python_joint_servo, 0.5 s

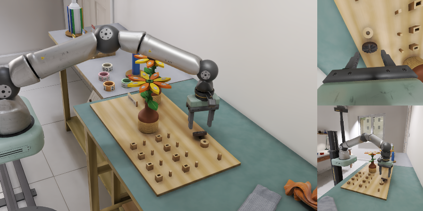R joints 5 67 -49 55 46 74 59, 665 -289 70, 0 0 -100, -97 24 0, 65. Torso joints 468. Base. Camera -49 -1157 816, 44 73 -52, 87 -49 5
arm.servo_j([0.087, 1.166, -0.852, 0.959, 0.801, 1.298, 1.037])
arm.gripper.move(0.065)
torso.move(0.468)
base.move(0.000, 0.000, 0.000)

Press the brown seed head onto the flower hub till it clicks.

arm.servo_j([0.083, 1.210, -0.856, 0.965, 0.834, 1.264, 1.025])
